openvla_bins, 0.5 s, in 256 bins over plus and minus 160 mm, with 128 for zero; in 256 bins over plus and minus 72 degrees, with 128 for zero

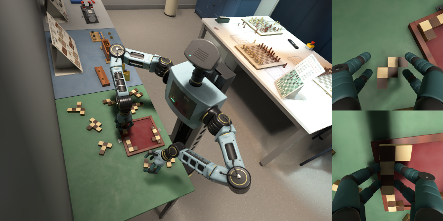R -257 95 1227, -18 62 76, 93 -13 33, 21, tips 19 -19 130, 19 18 130, -19 18 131, -19 -19 131. L -96 294 1100, -67 47 57, 0 -77 64, 61, tips 19 39 131, 19 -38 131, -19 -38 131, -19 38 131. Base. Camera 1101, 18 -62 -76

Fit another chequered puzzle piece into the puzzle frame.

128 131 128 129 126 126 15 128 128 128 128 128 128 128 128 128 128 128 128 128 128 128 128 128 128 140 128 128 128 128 128 128 128 128 128 128 128 128 128 128 128
